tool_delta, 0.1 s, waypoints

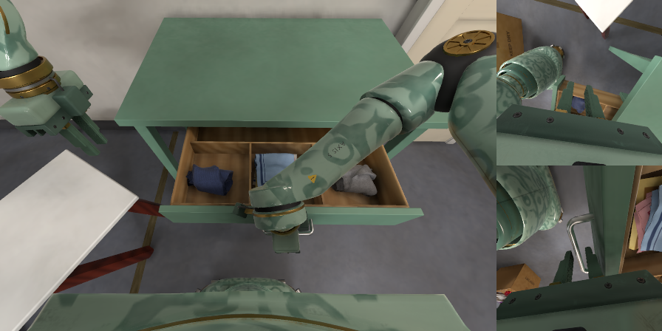R 98 477 90, 26 97 -1, 1 1 100, 24. L -306 305 225, 7 99 -14, 0 14 99, 21. Base. Head 0 60. Camera 1185, 0 87 50, 100 0 0

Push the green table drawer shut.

R502500506501501500500 L499499500500500500500 B500500500 E500497
